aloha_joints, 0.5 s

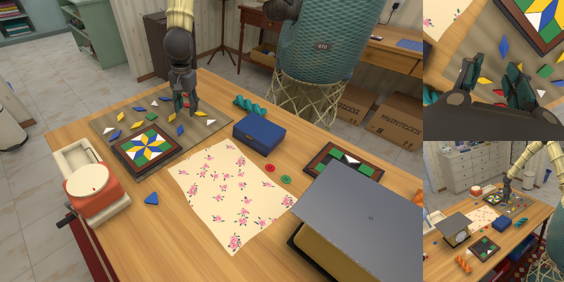R joints 147 26 -5 115 -37 -34 12, 636 -413 106, 0 0 -100, 2 -100 0, 49. Torso joints 604. Base. Camera 1185 -66 577, -64 -29 -71, -40 92 -1
[2.572, 0.461, -0.083, 2.011, -0.637, -0.585, 0.203, 0.43, 0.604, 0.000, 0.000, 0.000]

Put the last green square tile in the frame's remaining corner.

[2.556, 0.572, -0.201, 1.881, -0.616, -0.622, 0.201, 0.43, 0.604, 0.000, 0.000, 0.000]
